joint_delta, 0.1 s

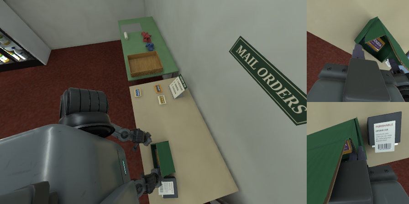R joints -36 0 -39 98 47 -35 6, 196 -70 153, 42 -6 -91, -26 -96 -5, 7. L joints -40 30 -33 123 20 -59 45, 191 176 223, 30 -6 -95, 32 -94 16, 0. Torso joints 770. Base. Head 70 62. Camera 182 60 1064, 16 44 -88, 94 -35 0

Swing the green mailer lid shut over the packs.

R500500500501501498499501 L487453531520498434585500 T499 B500500500
